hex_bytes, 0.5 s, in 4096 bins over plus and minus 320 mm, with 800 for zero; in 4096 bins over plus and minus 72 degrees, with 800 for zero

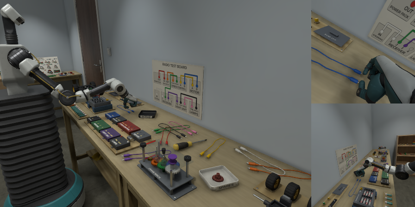R -199 493 1425, -11 98 17, 81 0 58, 8, tips 17 30 107, 18 63 108, 6 44 74, -10 40 66, -22 39 60. Base. Camera 533, -1 31 95, 100 3 0

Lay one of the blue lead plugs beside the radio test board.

87D8058FD80880C7F5EAD800800800800800800800800800800800800800800800800800800
